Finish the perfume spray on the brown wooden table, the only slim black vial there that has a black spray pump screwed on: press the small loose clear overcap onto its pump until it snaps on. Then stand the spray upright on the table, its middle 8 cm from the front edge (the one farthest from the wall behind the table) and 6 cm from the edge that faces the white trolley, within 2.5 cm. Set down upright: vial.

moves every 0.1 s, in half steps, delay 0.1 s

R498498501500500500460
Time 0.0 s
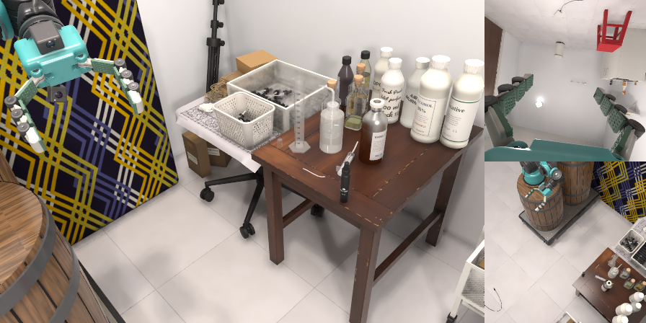C537 R450563360549539422586495551116

R503504512508506498460
R508516527519514493460
R517530550527518492500
R525542572529518491500
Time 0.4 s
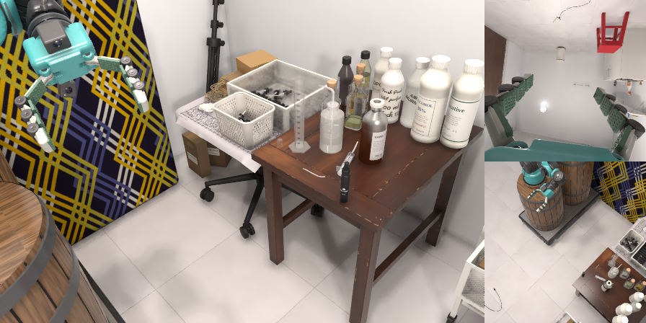C537 R452566366544547423589486543113

R531548585529520491460
R533552590530520493460
R532554593530520493460
R531554591532520492472
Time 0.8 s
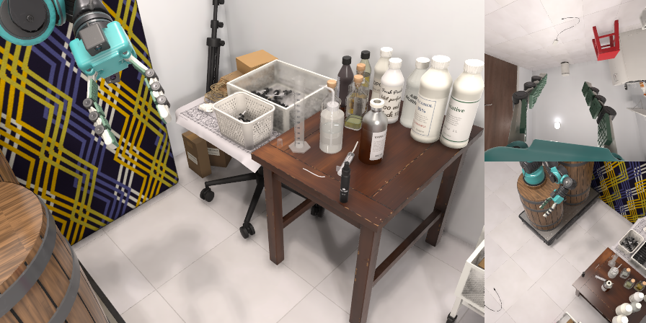C537 R459578385537559428593473525060

R531554591532520492500
R531552591532518492500
R532552593529518491500
R531552591531520490500
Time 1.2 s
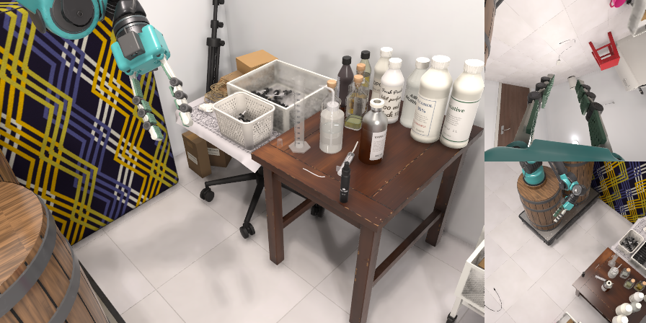C537 R466590405531571437593463504047

R534554592532520492500
R531552591532518492500
R531552591531518490500
R531550591531520490500
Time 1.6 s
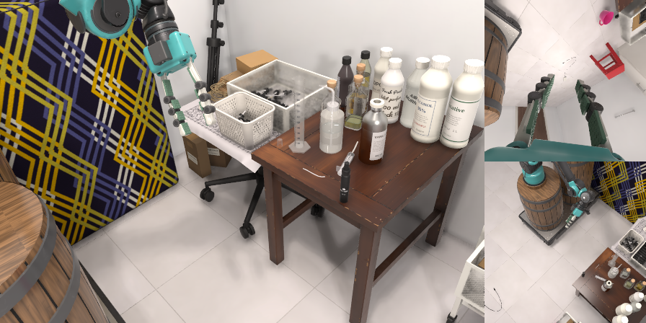C537 R473602425528582450589458482047

R534552592532520492500
R534552592532518492500
R534552592531518490500
R531550591531520490500
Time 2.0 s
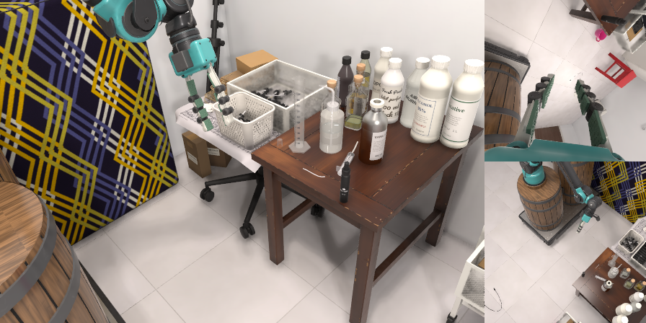C537 R481614445528589464582459460047

R531550591531520490500
R534550592531518490500
R534552592531518490500
R534552592531518490500
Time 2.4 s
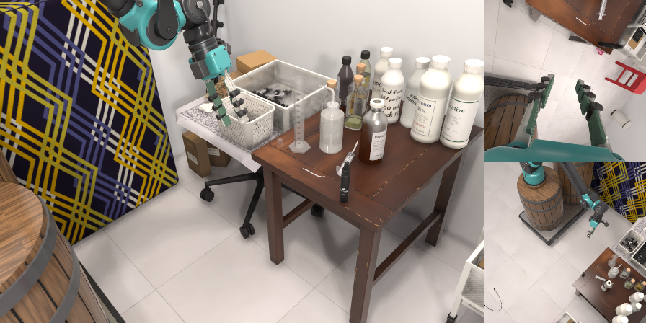C537 R489626465530593479571464440047

R533552590531518490500
R537552589531520490500
R538556586531520490500
R539560583531518490500
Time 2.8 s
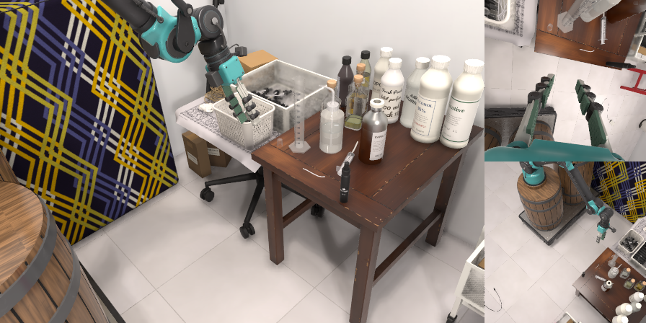C537 R497638484534594495559474423047

R540564576531518490500
R541566569531520490500
R541562554531520490500
R536556540531518490500
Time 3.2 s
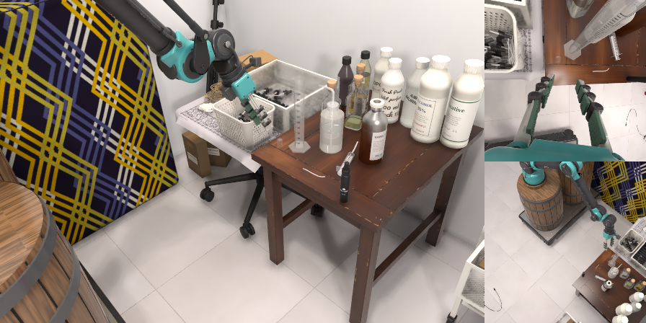C537 R506653499541591509545489411047

R527544525524516491500
R519530513518512492500
R511516504511506495500
hold
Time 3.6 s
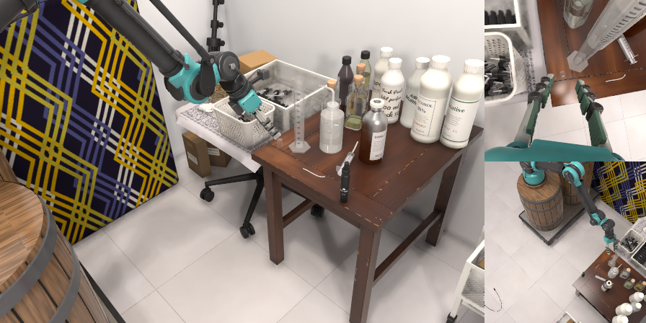C537 R510661503547587518537500407047

hold
hold
R500496500
R501500502500500500483
R505516506
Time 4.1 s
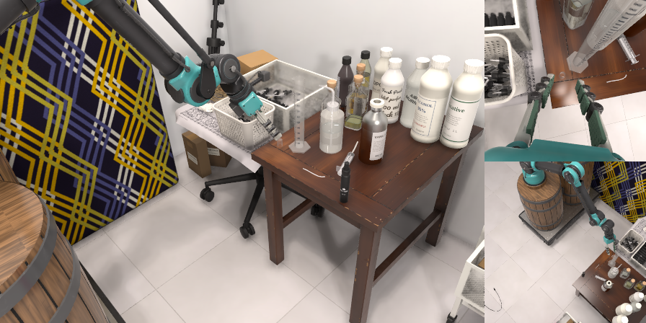C537 R510661503547587518537500407047

R510532511
R515540513
R517540512
R513530509
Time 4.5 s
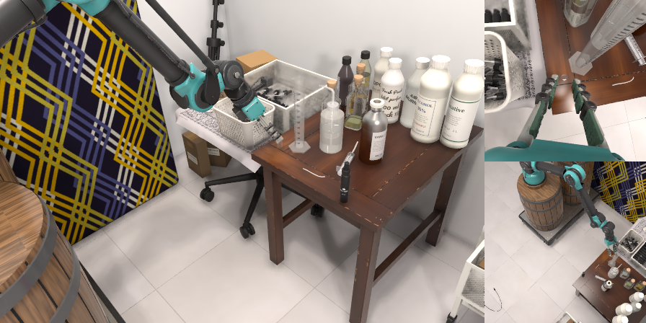C537 R513668505546587518537500407030

R510518507
R505506502
R500500500
hold
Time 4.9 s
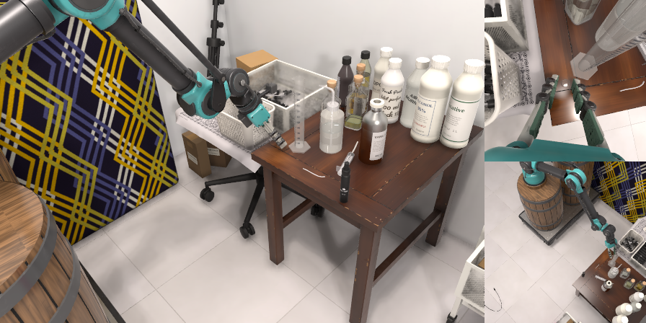C537 R515672506546587518537500407030

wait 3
R499494498
hold
hold
R498496501500500500484
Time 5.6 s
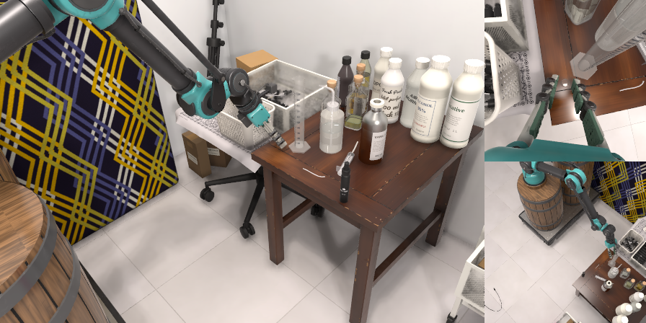C537 R515672506546587518537500407030

hold
hold
hold
hold
hold
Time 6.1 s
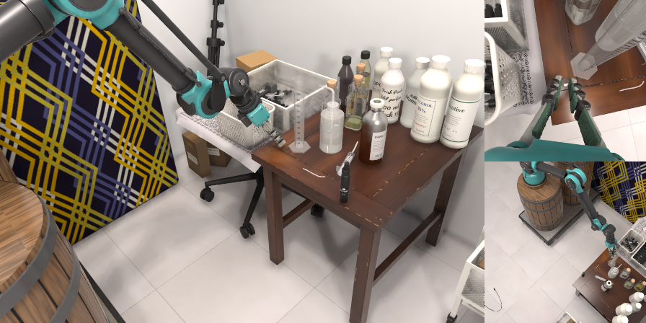C537 R515672506546587518537500407016

hold
hold
R497478493
R496456482
R506440460
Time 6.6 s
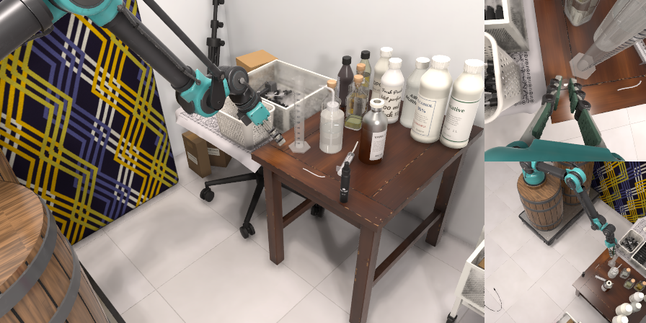C537 R514668505546587518537500407016

R517436437
R531440419
R543448412
R548452409
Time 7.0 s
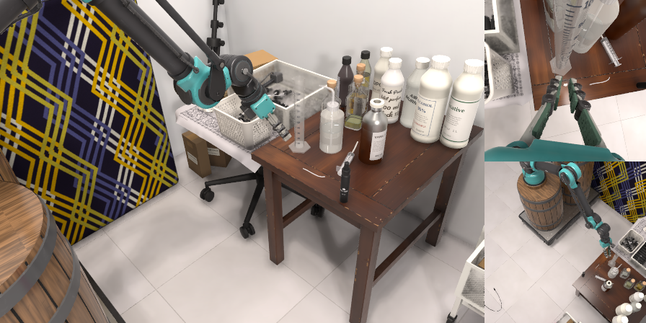C537 R521656489546587518537500407016

R548454409
R549452411
R549452411
R549452411
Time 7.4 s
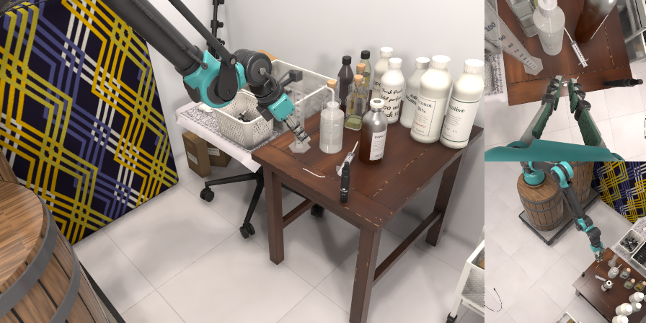C537 R531646469546587518537500407016

R550452413
R551454415
R550460417
R546474428
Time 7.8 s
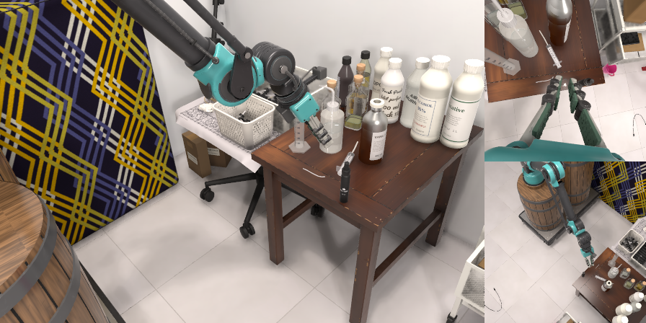C537 R542637451546587518537500407016

R541486441
R530502464
R516512482
R506510495
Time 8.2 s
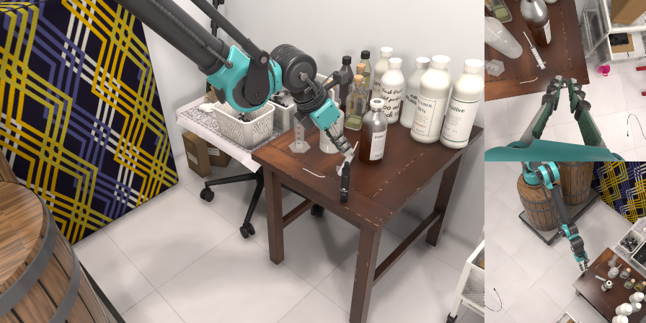C537 R549638442546587518537500407016

hold
hold
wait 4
R496496502
hold
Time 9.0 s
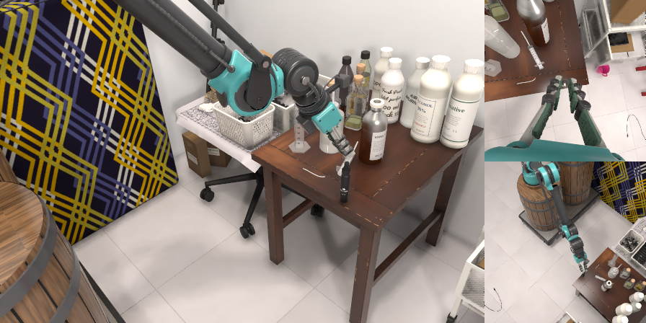C537 R549638442546587518537500407016

R498496501
hold
R500498500
R502502499
R503506496
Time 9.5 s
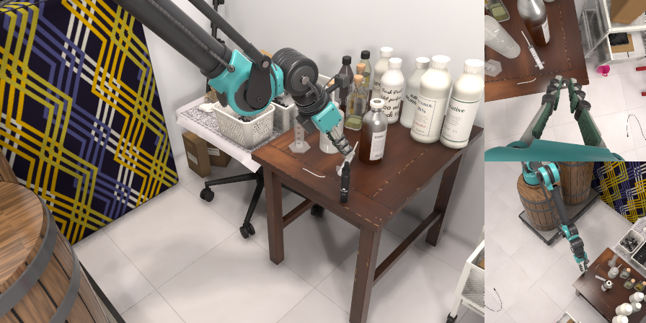C537 R549639442546587518537500407016

R503510496
R501510497
hold
R500498500
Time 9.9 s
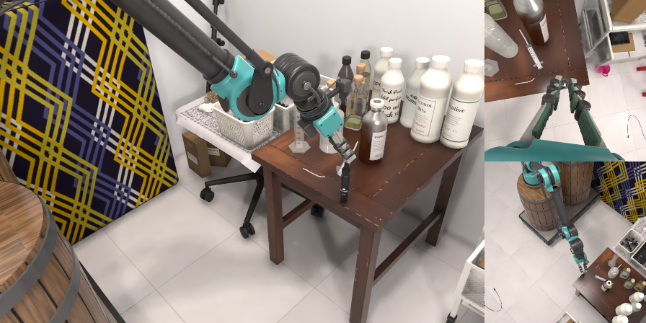C537 R550641442546587518537500407016

hold
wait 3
R499498498
hold
hold
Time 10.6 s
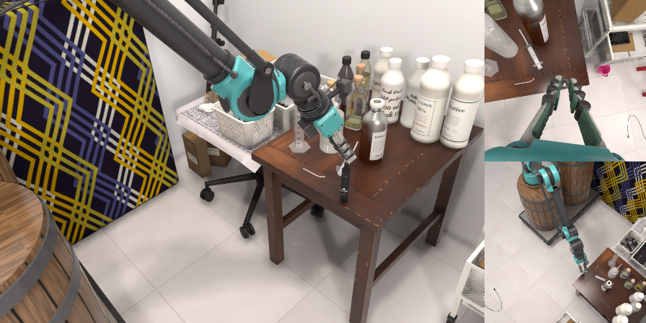C537 R550641442546587518537500407016

hold
R497502499500500500494
R497510499
R500512500498500505500
R501510502496500511500
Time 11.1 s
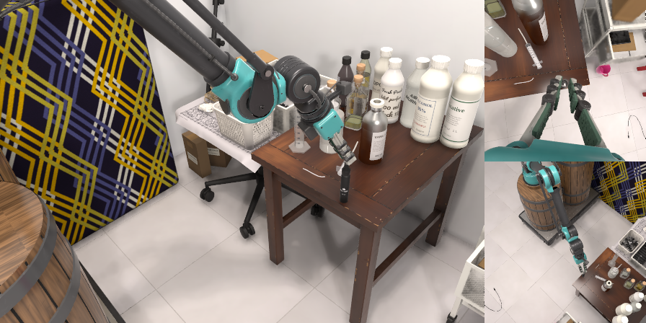C537 R550643442546587518537500407015

R501508502495500513500
R500506500495500509500
R496502502491500491500
R492502502489500476500
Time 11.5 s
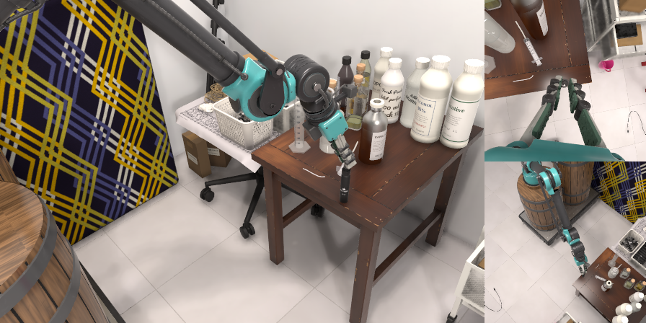C537 R550645442540590515537499407015

R491498500505500473500
R495496494523498483500
R500496491527498505500
R505496496517498523500
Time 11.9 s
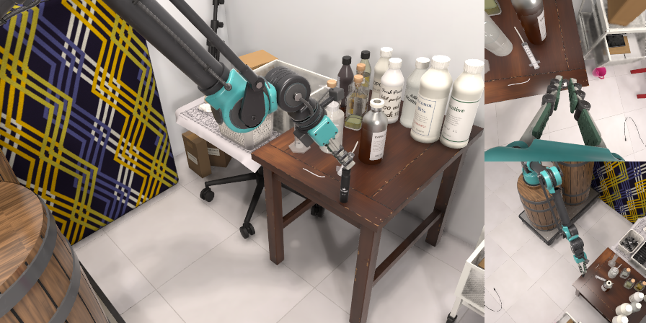C537 R549645441553582521537500407015

R503496501499500516500
R498498505485500500500
R495504504486500493500
R498508501
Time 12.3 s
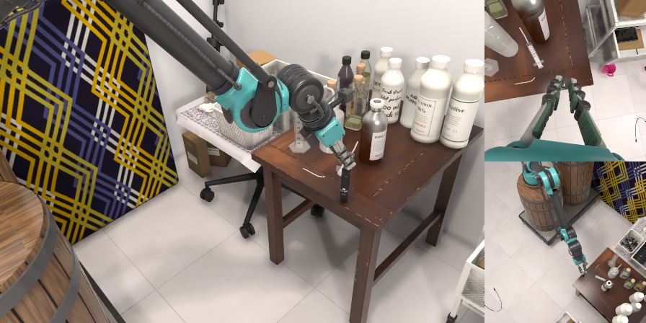C537 R550646442546587519537501407015

R499510498
R500510500
R500510500
hold
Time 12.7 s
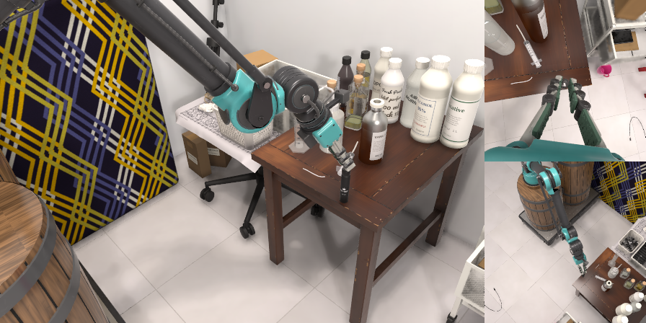C537 R550647442547586519537500407015

hold
R500502500
R500492500
R500482500
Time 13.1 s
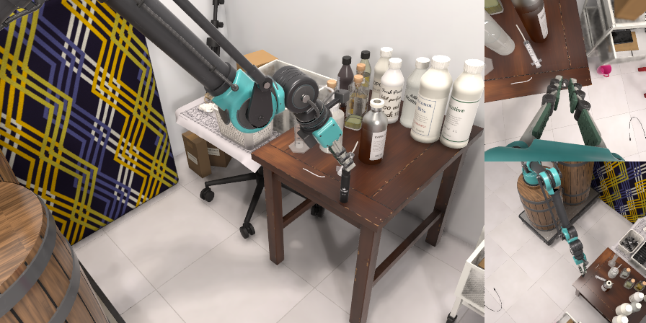C537 R550647442547587518537500407015

R497472499
R497468499
R499468498
R500478500
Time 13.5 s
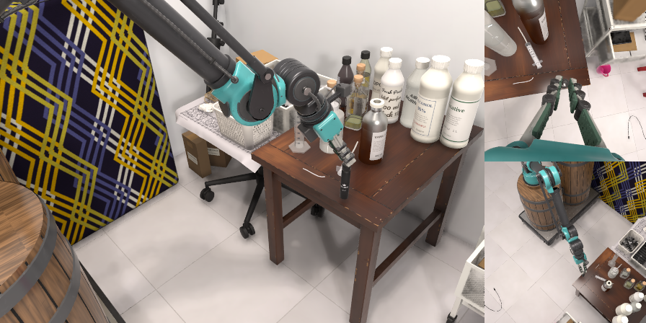C537 R550642442546587518537500407015

R498490501
hold
R497496499
R502496499
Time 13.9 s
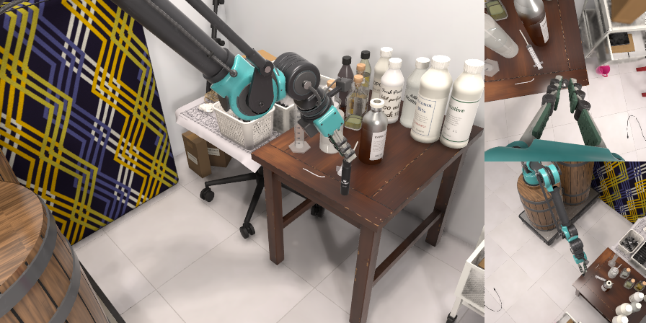C537 R550640442546587518537500407015

R518496500500502500500
R536496501
R554494503
R565494503
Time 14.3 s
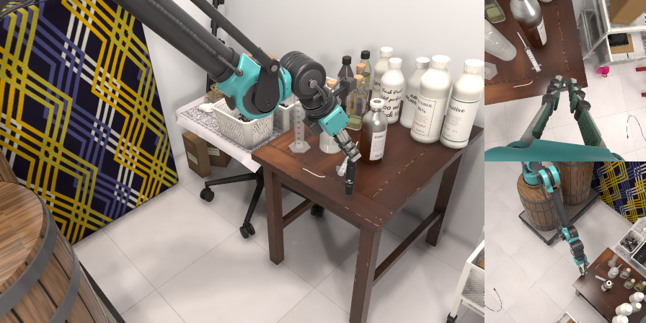C537 R555640442546587518536500407015

R565502503
R554510503501502497500
R535520504
R516524501
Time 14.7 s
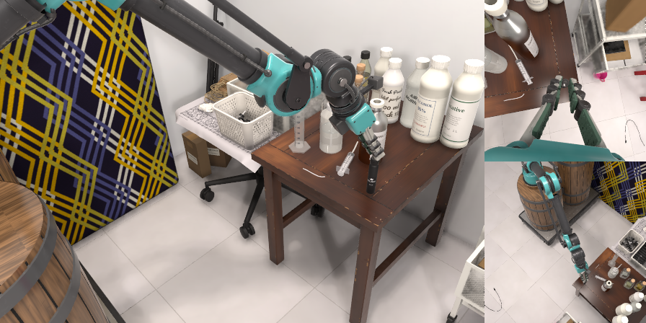C537 R568642443546587517535500406015

R504522500
R500514500
hold
R497498499
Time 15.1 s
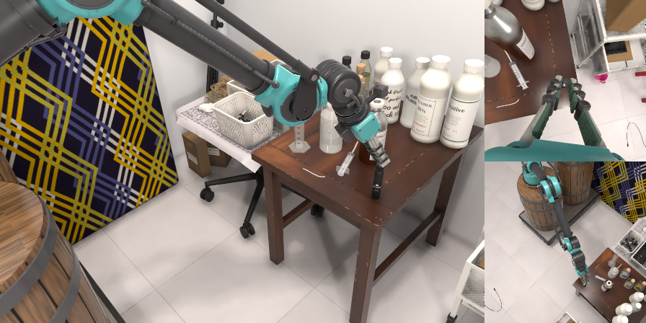C537 R570647443547586518535500406015

hold
hold
R498498501501500502520
hold
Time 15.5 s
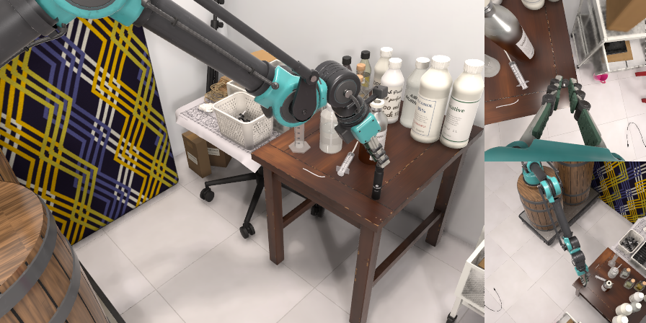C537 R570647443547586518535500406015

hold
hold
hold
hold
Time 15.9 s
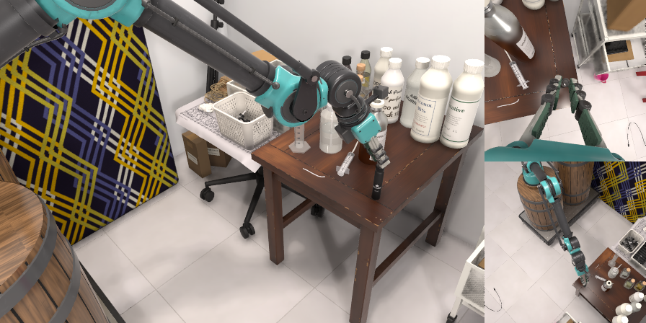C537 R570647443546587518535500406027

hold
hold
R497494499
R492482497
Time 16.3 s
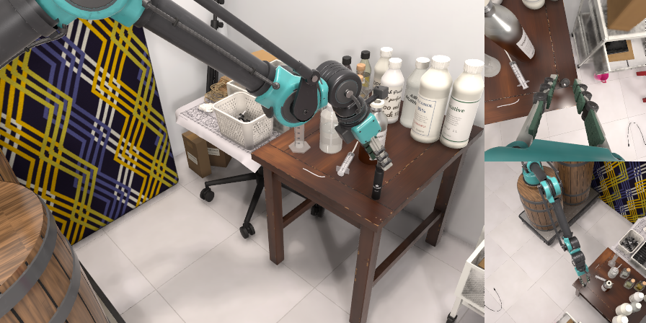C537 R570647443546587518535500406035

R486464493
R475444489
R468428488
R465420487
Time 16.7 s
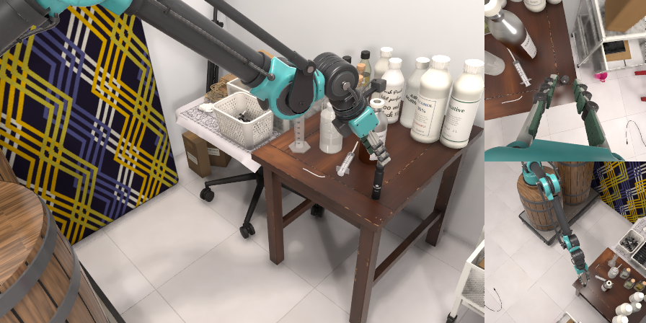C537 R566638441546587518535500406035

R468420488
R473432490
R479444492
R484460494
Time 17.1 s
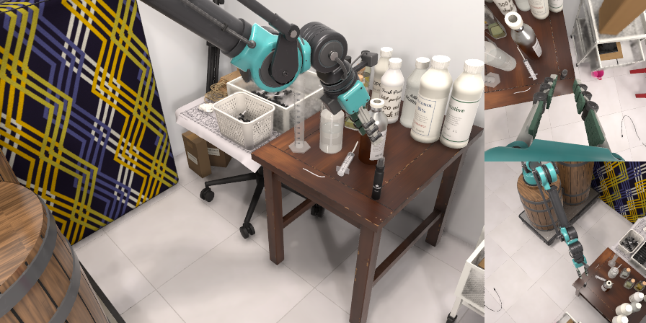C537 R560624439546587518535500406035

R489472496
R493484499
hold
hold
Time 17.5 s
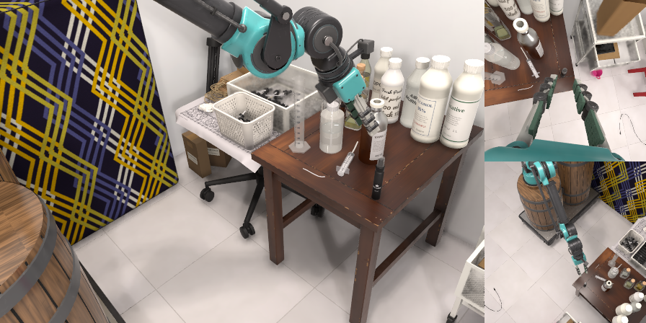C537 R558619438546587518535500406035

hold
hold
hold
hold
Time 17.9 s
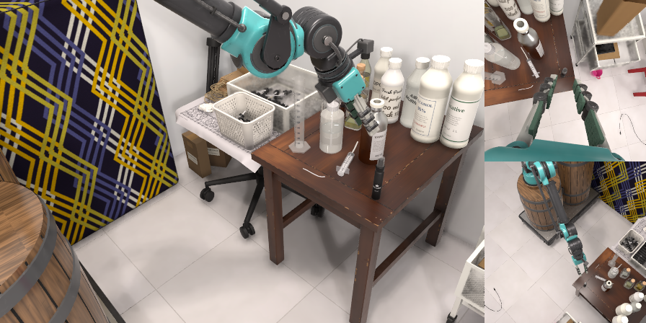C537 R558619438546587518535500406035

hold
hold
hold
hold
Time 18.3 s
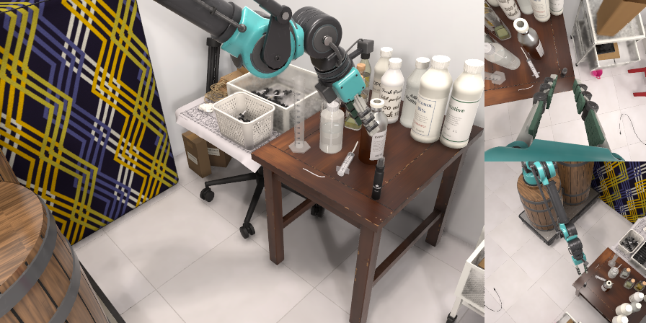C537 R558619438546587518535500406035

done
